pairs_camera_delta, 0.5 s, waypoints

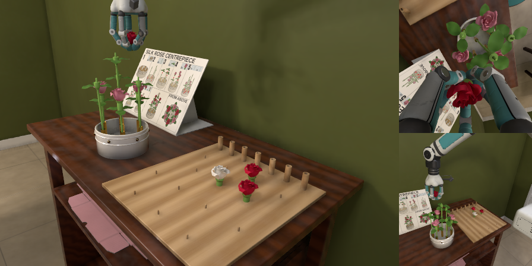R -204 -261 892, -3 92 38, -82 -24 52, 10, tips 0 -11 144, 12 -4 145, 9 12 141, -7 10 145, -10 -3 145. Base. Camera 418, 3 -93 -37

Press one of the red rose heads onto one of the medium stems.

position x=-51 y=+27 z=+36 rotation rx=+0.6 ry=-27.4 rz=-11.1 grip=+9 thumb thumb_x=-1 thumb_y=+25 thumb_z=-19 index index_x=-39 index_y=+10 index_z=-37 middle middle_x=-14 middle_y=-19 middle_z=-17 ring ring_x=+22 ring_y=-35 ring_z=-39 little little_x=+38 little_y=+11 little_z=-38 | base forward=+0 left=+0 turn_left=+0.0
